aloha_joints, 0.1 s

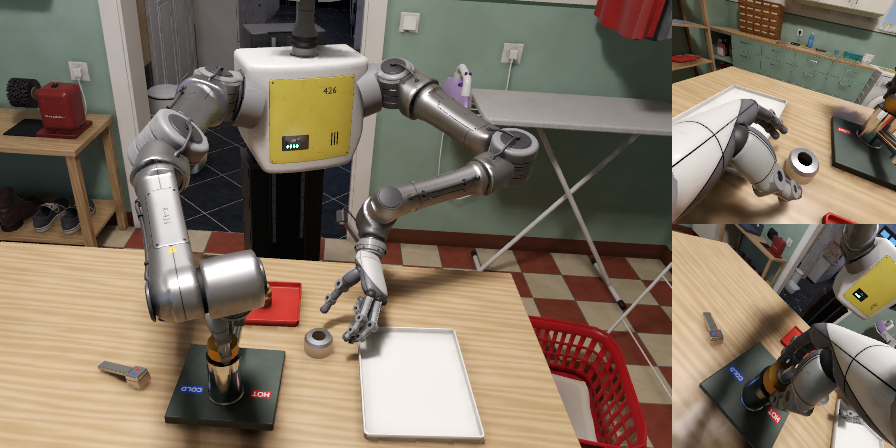R joints 91 44 -115 31 -46 115 7, 671 -346 136, -1 0 -100, -99 15 0, 41, tips 14 23 134, 26 81 135, 6 80 135, -11 46 61. L joints 75 35 -79 108 -154 58 -46, 598 -111 56, 13 -69 -71, -98 -18 0, 79, tips 11 -4 134, 25 -98 136, 7 -99 135, -11 -44 72. Torso joints 664. Base. Camera 1333 -454 773, -78 35 -52, 37 93 6
[1.315, 0.611, -1.376, 1.889, -2.694, 1.010, -0.808, 0.76, 0.011, -0.004, 0.134, 0.025, -0.098, 0.136, 0.007, -0.099, 0.135, -0.011, -0.044, 0.072, 1.584, 0.768, -2.008, 0.549, -0.810, 2.001, 0.129, 0.40, 0.014, 0.023, 0.134, 0.026, 0.081, 0.135, 0.006, 0.080, 0.135, -0.011, 0.046, 0.061, 0.664, 0.000, 0.000, 0.000]

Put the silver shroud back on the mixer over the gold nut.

[1.315, 0.611, -1.376, 1.889, -2.695, 1.009, -0.808, 0.76, 0.011, -0.003, 0.134, 0.025, -0.099, 0.135, 0.007, -0.098, 0.136, -0.011, -0.044, 0.072, 1.550, 0.792, -1.963, 0.525, -0.727, 1.988, 0.310, 0.25, 0.016, 0.050, 0.126, 0.024, 0.065, 0.132, 0.006, 0.066, 0.130, -0.011, 0.046, 0.060, 0.664, 0.000, 0.000, 0.000]
